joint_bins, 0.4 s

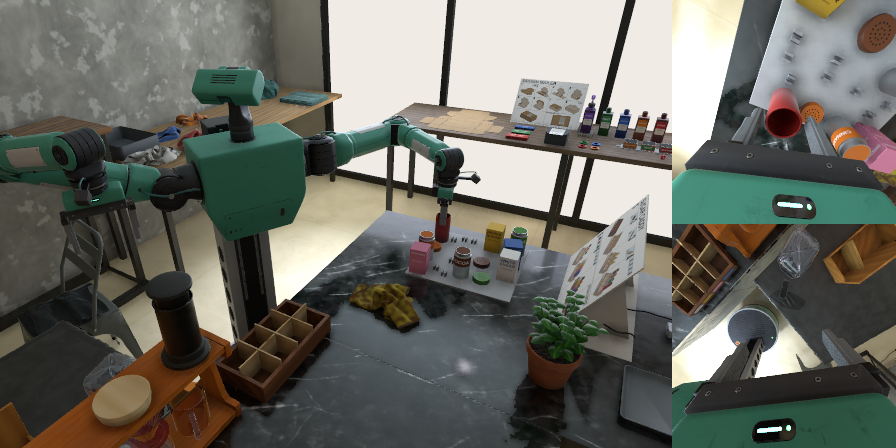R joints 6 114 21 116 -56 102 -147, 384 -428 356, 0 0 -100, 0 -100 0, 110. L joints 97 108 -95 120 -91 92 -123, 333 581 100, 0 -1 -100, 71 -71 0, 64. Torso joints 668. Base. Camera 1383 -400 863, -77 41 -49, 49 87 -3

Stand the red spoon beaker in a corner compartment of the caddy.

128 128 128 128 128 128 128 255 125 128 124 128 126 122 128 148 128 128 128 128
